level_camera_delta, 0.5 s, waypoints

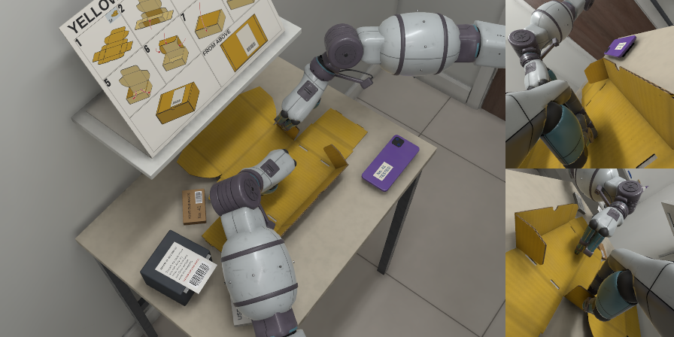R 23 1276 927, -33 92 21, -62 -4 -78, 0, tips 21 50 153, 25 67 155, 9 56 78. L -13 1316 793, -6 91 40, -69 25 -68, 0, tips 29 -55 100, 27 -51 150, 8 -54 93. Base. Camera 1338, -4 85 53, 100 5 0

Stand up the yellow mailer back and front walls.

R540505463491500490500t503517494i503482493m500500500 L496517500499500500500t500500500i501506497m500500500 B500500500
